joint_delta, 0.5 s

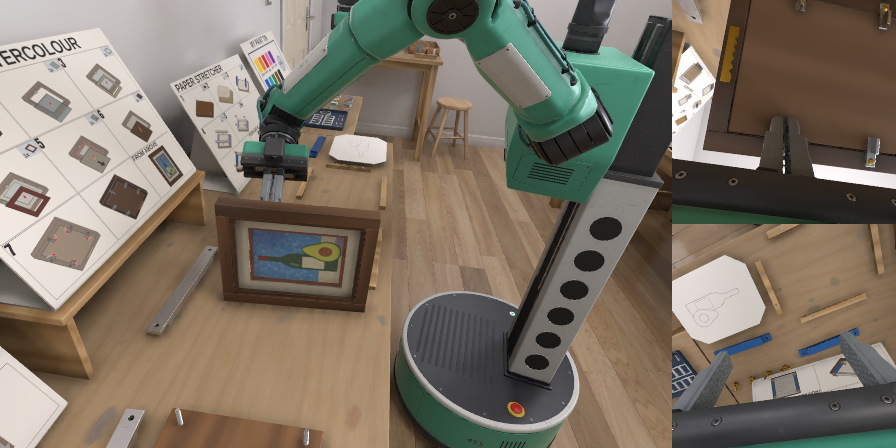R joints 114 14 -91 83 -68 98 -110, 578 8 1109, 0 0 -100, 0 100 0, 110. L joints -44 141 16 101 87 -97 147, 519 561 977, -28 81 -52, -95 -33 0, 3. Torso joints 544. Base. Camera 253 1063 1316, 24 -81 -54, -94 -33 7

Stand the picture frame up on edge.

R499500500500500499500500 L487503510498495485510526 B500500500
